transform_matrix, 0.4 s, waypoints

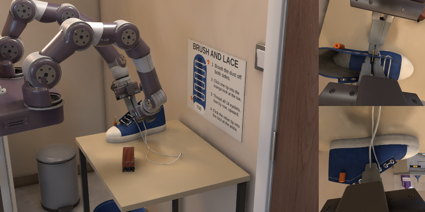R 489 -53 94, 13 77 -63, -99 2 -17, 2. L 488 -11 102, 12 -42 -90, -99 3 -15, 10. Base. Camera -353 -1557 782, 50 80 -35, 85 -53 -1
right matrix: 0.113 -0.986 0.125 0.489 -0.641 0.024 0.767 -0.053 -0.759 -0.167 -0.629 0.094; gripper: 0.002
left matrix: -0.090 -0.989 0.121 0.488 -0.908 0.032 -0.417 -0.011 0.409 -0.148 -0.901 0.102; gripper: 0.010
base: 0.000 0.000 0.000

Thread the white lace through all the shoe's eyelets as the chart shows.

right matrix: 0.114 -0.986 0.125 0.488 -0.640 0.024 0.768 -0.053 -0.760 -0.167 -0.628 0.094; gripper: 0.000
left matrix: -0.092 -0.988 0.126 0.488 -0.908 0.031 -0.417 -0.011 0.408 -0.152 -0.900 0.101; gripper: 0.000
